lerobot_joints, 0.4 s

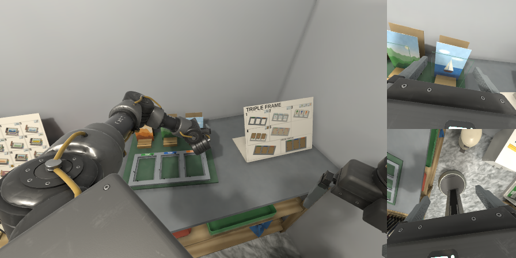R joints 148 5 -126 125 -35 33 -152, 379 -73 409, 0 0 -100, 0 -100 0, 110. L joints 70 47 -108 88 -30 -83 -28, 633 508 144, 64 70 -32, 73 -68 0, 110. Torso joints 879. Head 42 41. Camera 112 57 733, 56 50 -66, 67 -74 0
{"right_j1.pos": 147.8, "right_j2.pos": 5.2, "right_j3.pos": -126.1, "right_j4.pos": 125.1, "right_j5.pos": -34.5, "right_j6.pos": 33.1, "right_j7.pos": -152.5, "right_grip.pos": 100, "left_j1.pos": 69.9, "left_j2.pos": 47.0, "left_j3.pos": -107.9, "left_j4.pos": 87.7, "left_j5.pos": -29.8, "left_j6.pos": -82.7, "left_j7.pos": -28.1, "left_grip.pos": 100, "t1.pos": 878.7, "pan.pos": 41.9, "tilt.pos": 41.2}

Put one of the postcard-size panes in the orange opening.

{"right_j1.pos": 147.9, "right_j2.pos": 5.2, "right_j3.pos": -126.1, "right_j4.pos": 125.1, "right_j5.pos": -34.5, "right_j6.pos": 33.1, "right_j7.pos": -152.4, "right_grip.pos": 100, "left_j1.pos": 71.6, "left_j2.pos": 46.1, "left_j3.pos": -111.2, "left_j4.pos": 84.5, "left_j5.pos": -28.1, "left_j6.pos": -79.7, "left_j7.pos": -27.7, "left_grip.pos": 100, "t1.pos": 878.7, "pan.pos": 41.9, "tilt.pos": 41.2}
